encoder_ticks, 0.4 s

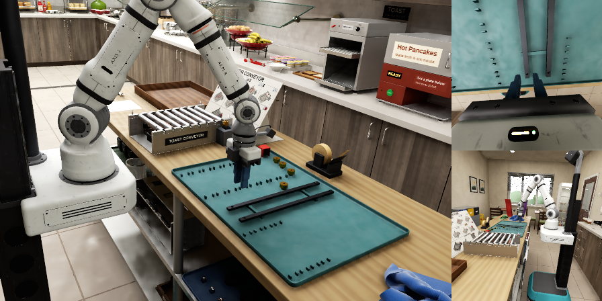R joints 30 26 121 0 33 -31, 441 -221 101, 0 0 -100, 2 -100 0, 25. Torso joints 582. Base. Camera -152 -1054 635, 50 77 -39, 85 -52 6
2391,2343,3430,2050,2420,1690,25,582,0,0,2048

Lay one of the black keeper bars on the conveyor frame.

2351,2420,3325,2050,2446,1731,25,582,0,0,2048
